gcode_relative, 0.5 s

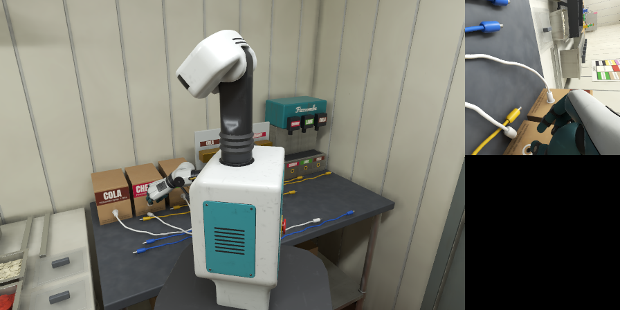R 468 -552 93, 47 -45 -76, 68 73 -2, 4, tips 15 33 124, 15 61 125, 6 44 74, -10 40 66, -21 39 59. Base. Camera -102 525 753, 18 -92 -35, -98 -20 0

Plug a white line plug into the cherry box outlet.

G91 G1 X0.5 Y1.5 Z1.0 A-0.1 B0.0 C0.0 S5.1
M100 (base) -18.9 -16.9 -0.2
